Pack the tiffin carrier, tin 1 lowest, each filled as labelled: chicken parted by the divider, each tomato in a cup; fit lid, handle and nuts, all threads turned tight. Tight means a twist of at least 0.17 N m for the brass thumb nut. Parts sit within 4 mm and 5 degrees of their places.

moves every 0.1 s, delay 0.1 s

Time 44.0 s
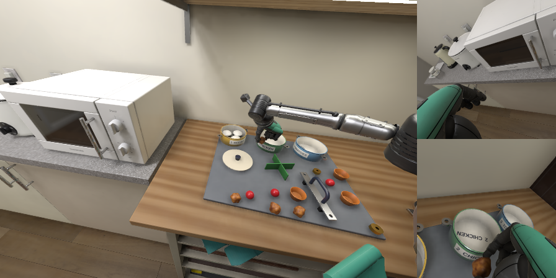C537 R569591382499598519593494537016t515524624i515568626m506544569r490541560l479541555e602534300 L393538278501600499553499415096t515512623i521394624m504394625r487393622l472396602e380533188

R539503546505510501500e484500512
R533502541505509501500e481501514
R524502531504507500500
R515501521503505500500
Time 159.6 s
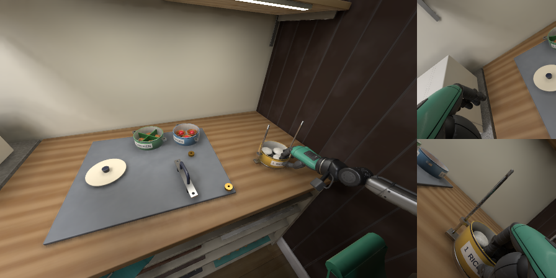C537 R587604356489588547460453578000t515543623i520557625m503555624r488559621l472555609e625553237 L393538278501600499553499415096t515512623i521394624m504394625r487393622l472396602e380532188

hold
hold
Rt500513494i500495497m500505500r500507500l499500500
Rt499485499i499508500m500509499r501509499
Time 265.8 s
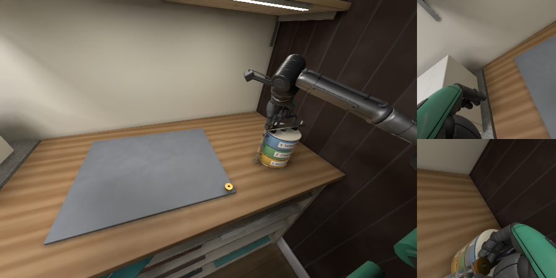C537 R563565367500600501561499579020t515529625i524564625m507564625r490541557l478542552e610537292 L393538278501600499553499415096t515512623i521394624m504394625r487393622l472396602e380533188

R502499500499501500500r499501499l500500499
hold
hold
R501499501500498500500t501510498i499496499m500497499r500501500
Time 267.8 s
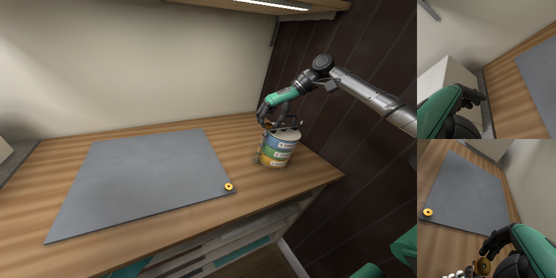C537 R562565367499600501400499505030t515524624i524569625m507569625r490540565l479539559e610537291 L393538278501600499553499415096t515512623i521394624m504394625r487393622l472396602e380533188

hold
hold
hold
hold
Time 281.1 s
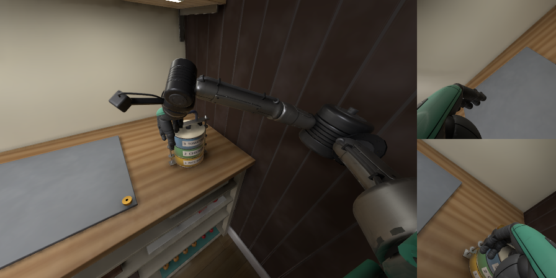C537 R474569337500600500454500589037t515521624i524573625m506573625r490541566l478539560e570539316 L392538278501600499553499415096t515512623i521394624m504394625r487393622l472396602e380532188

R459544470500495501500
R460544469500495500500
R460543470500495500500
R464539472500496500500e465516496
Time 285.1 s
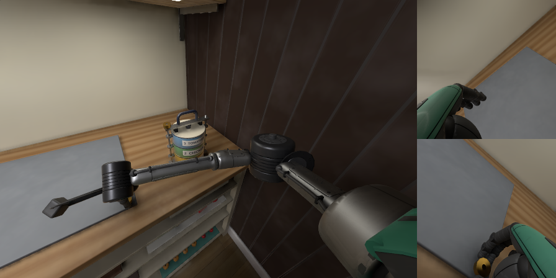C537 R443608315499600500445499583022t515526624i524563625m506563625r490541566l479539559e541558313 L392538278501600499553499415096t515512623i521394624m504394625r487393622l472396602e380533188

Ri499495498
Rt501515496i499492498m500493497r500500497l501500497
Rt501514496r500500497
hold
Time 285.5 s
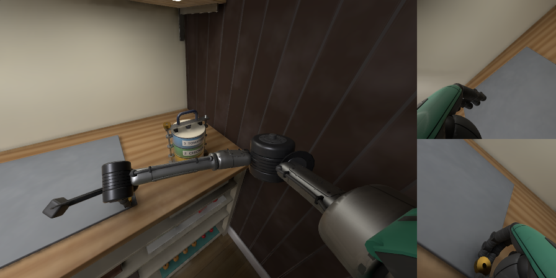C537 R443608315499600500445500583020t515529624i524564625m506564625r490541562l479539556e541558313 L392538278501600499553499415096t515512623i521394624m504394625r487393622l472396602e380533188

Rr500500497l500500498
R500498500
R501489501
R503477504r499501498l500501498
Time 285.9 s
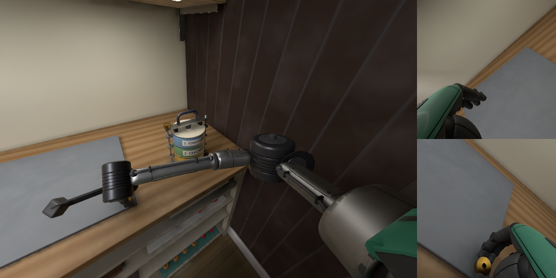C537 R443607315499600500445500583020t515528624i524563625m506564625r491540559l479539553e541557314 L393538278501600499553499415096t515512623i521394624m504394625r487393622l472396602e380533188

R512464513500497499500e514480507
R521455523500494499500e527476508
R529449532500492500500r500501499l500501499e537474508
R533448536500491500500e541476505
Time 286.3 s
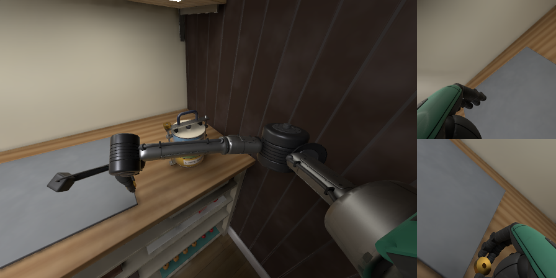C537 R449593321500600500440500580020t515528624i524563625m506564625r490541557l479540552e546552316 L392538278501600499553499415096t515512623i521394624m504394625r487393622l472396602e380533188

R535449539500491500500e541478502
R535447540500491500500m500493498r500501499l500501500e537479499
R535448539499491500500e533481497
R535448539500491500500e529482496
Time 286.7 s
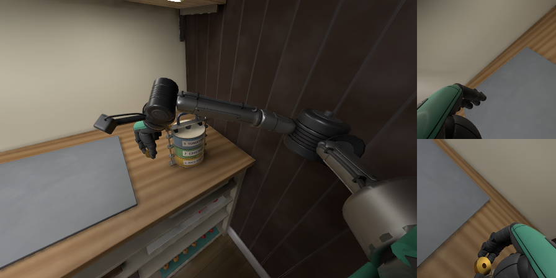C537 R465570338499600500430500571020t515528624i524563625m506564625r490542556l478542551e565541317 L392538278501600499553499415096t515512623i521394624m504394625r487393622l472396602e380533188

R536451541500491500500
R538456543500490499500
R542465547500490499500
R545475551500490500500
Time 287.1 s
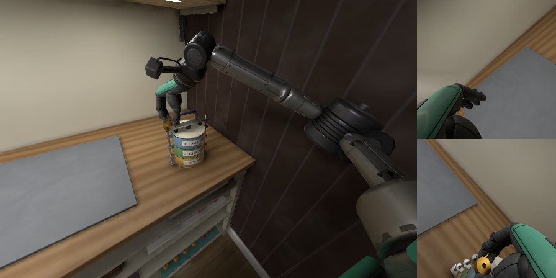C537 R478554353500600500422500562020t515528624i524563625m506564625r490543556l478542551e572537315 L392538278501600499553499415096t515512623i521394624m504394625r487393622l472396602e380533188

R548488554500491500500
R547498553500491500500
R542511547500492500500e506503498
R533521537501493500500
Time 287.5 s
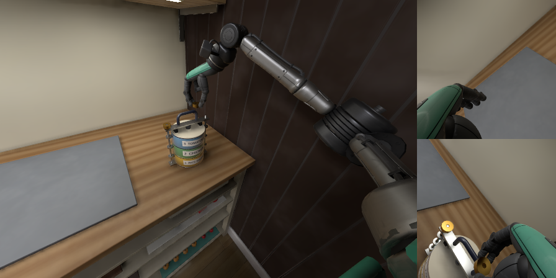C537 R496550373499600499414500552020t515528624i524563625m506564625r490543556l478542551e576536314 L392538278501600499553499415096t515512623i521394624m504394625r487393622l472396602e380533188

R519525522
R508523509
R501514501
hold
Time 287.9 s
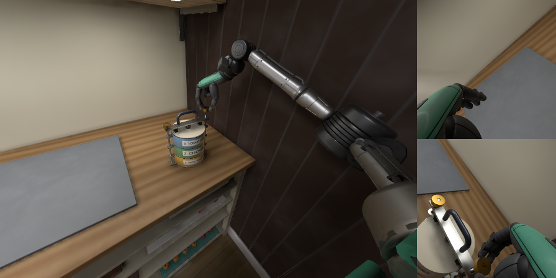C537 R504560381499600500412499548020t515528624i524563625m506564625r490543556l478542551e578539313 L392538278501600499553499415096t515512623i521394624m504394625r487393622l472396602e380533188

hold
hold
R501503500500499500500
R501506500
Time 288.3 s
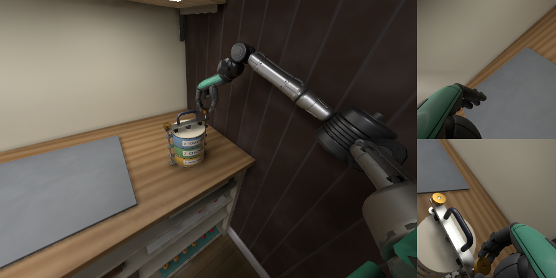C537 R503560381499600500412499548020t515528624i524563625m506564625r490543556l478542551e578539313 L392538278501600499553499415096t515512623i521394624m504394625r487393622l472396602e380533188

R501508500
R500508500
R500508500
R500508499
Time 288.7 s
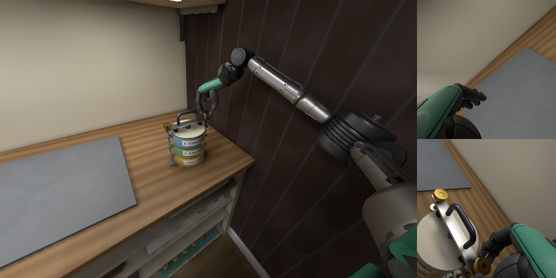C537 R504563381499600500412499547020t515529624i524563626m506564625r490543556l478542551e579541313 L392538278501600499553499415096t515512623i521394624m504394625r487393622l472396602e380533188

R500505499
Rt502513496m499492497
hold
hold
R500499500500506499500
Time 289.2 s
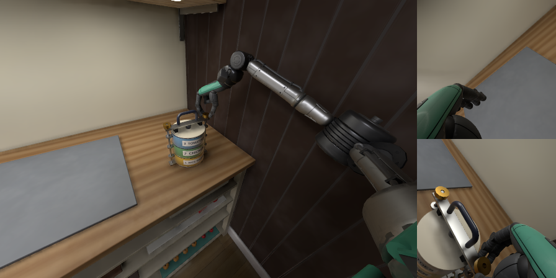C537 R504565381499600500412499547020t515529624i524564626m506564626r490543556l478542551e579542313 L392538278501600499553499415096t515512623i521394624m504394625r487393622l472396602e380533188

R500499501500513499500
R500499500500527500500
R501499500500539500500
R501499500500547500500e503491499
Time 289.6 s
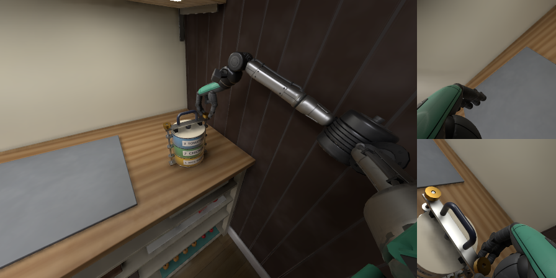C537 R504565382500600500426500568020t516528624i524563626m506563625r490543556l478542551e581541312 L392538278501600499553499415096t515512623i521394624m504394625r487393622l472396602e380533188

R501499500500548500500
R501499500500548500500
R501499500500548500500
R501499500500549500500
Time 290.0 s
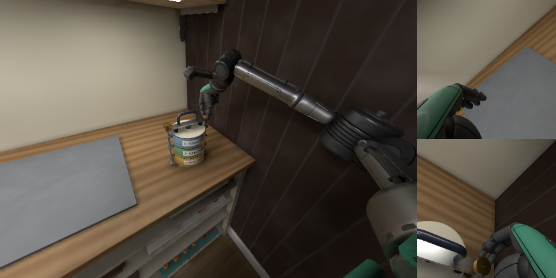C537 R504565382500600500474500597020t516528624i524563626m506563625r490543556l478542551e579539313 L392538278501600499553499415096t515512623i521394624m504394625r487393622l472396602e380533188

R501499500500548500500m500494498e465492509
R501499500500542499500
R501499500500533499500
R501499500500519499500
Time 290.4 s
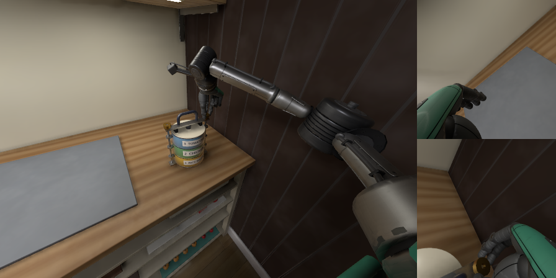C537 R504565382500600499542501591020t516528624i524563625m506562625r490543556l478542551e564536317 L392538278501600499553499415096t515512623i521394624m504394625r487393622l472396602e380533188

R501499500500508500500t500515497m500495498
hold
hold
hold
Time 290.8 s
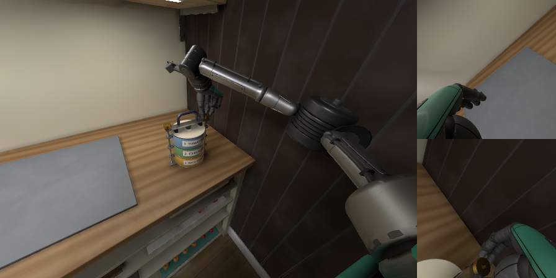C537 R504565381500600499553501585020t516527624i524563625m506562625r490543556l478542551e562536317 L392538278501600499553499415096t515512623i521394624m504394625r487393622l472396602e380533188

R501499500500497500500t500508498i499497499m500497499
R501499500500495500500t500500499i500499500m500499500
R501500500500489500500t500499500i500501500m500501500
R501500500500483500500t500499500i500502500m500502500
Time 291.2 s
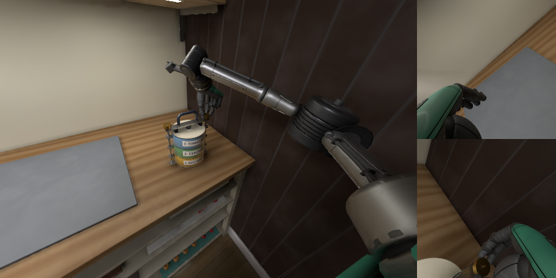C537 R504565382500600499547500588023t516525625i524563626m506563626r490543556l478542551e563536317 L392538278501600499553499415096t515512623i521394624m504394625r487393622l472396602e380533188

R500500499500470500500t500499500i500503500m500503500
R500500499499459500500t499498500i500503500m500504500e534503493
R500500500499453500500t499497500i500503500m500504500
R500499500500451501500t499499500i500503500m500504500r500499501l500499501
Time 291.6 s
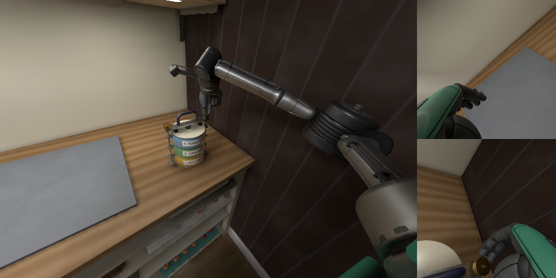C537 R504565382501600499508501600027t516524625i524567626m506566626r490543556l478542551e571537316 L392538278501600499553499415096t515512623i521394624m504394625r487393622l472396602e380533188

R499499499500450501500r500497503l500500503
R500499499500451501500r500498506l501498505
R500499499500451501500r500499504l500499503e510502496
R500500500500451501500t499501500r500500503l501498505
